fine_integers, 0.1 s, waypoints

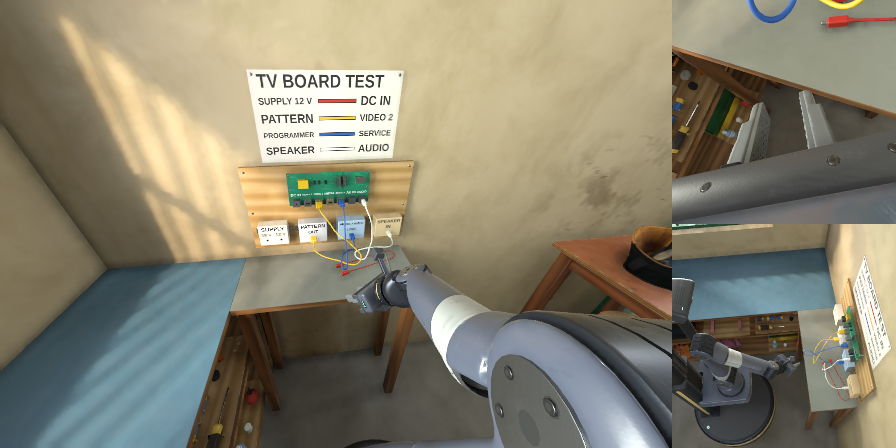R 437 29 871, 59 39 -71, 56 -83 1, 32. Base. Head -8 32. Camera 29 141 1358, 84 -12 -53, -14 -99 0
43709,2915,87099,-26028,-8004,-10803,3153,0,0,0,-1382,5583

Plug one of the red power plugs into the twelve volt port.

43956,1300,85844,-24737,-9942,-10958,3152,27,-51,-1,-1306,5620
